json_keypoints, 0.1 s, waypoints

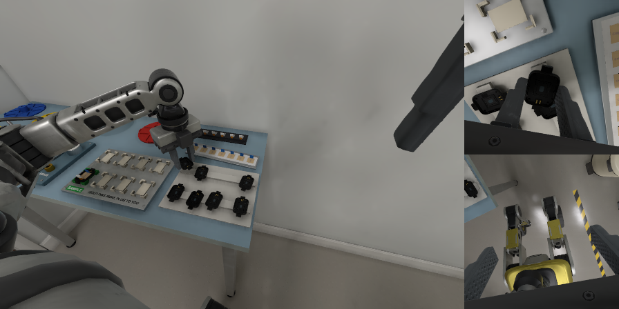R 267 -97 334, 0 0 -100, 0 -100 0, 110. L 389 312 54, 0 -1 -100, 92 -39 0, 34. Base. Head 25 42. Camera 116 35 407, 67 31 -67, 42 -91 0
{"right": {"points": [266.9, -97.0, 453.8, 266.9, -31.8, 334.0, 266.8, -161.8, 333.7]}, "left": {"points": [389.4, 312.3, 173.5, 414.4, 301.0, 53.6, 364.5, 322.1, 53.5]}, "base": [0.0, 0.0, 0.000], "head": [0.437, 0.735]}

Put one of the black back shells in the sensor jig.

{"right": {"points": [266.8, -96.7, 454.2, 266.9, -31.5, 334.3, 266.7, -161.5, 334.1]}, "left": {"points": [367.4, 408.3, 173.3, 390.0, 417.8, 53.2, 344.3, 398.7, 53.3]}, "base": [-0.1, 0.0, 0.000], "head": [0.433, 0.733]}
